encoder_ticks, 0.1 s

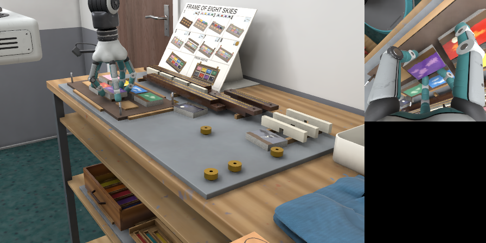R joints -28 35 126 -6 17 33, 430 190 50, 5 0 -100, 100 0 5, 59, tips 0 -38 147, 91 -30 144, 22 30 146, -21 30 147, -96 -31 142. Torso joints 776. Base. Camera -13 -855 369, 51 78 -36, 83 -55 0
1729,2443,3482,1985,2239,2425,59,0,-38,147,91,-30,144,22,30,146,-21,30,147,-96,-31,142,776,0,0,2048

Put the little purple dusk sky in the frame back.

1728,2453,3478,1983,2232,2428,44,0,-32,145,96,-32,141,22,27,145,-21,25,146,-104,-33,137,776,0,0,2048
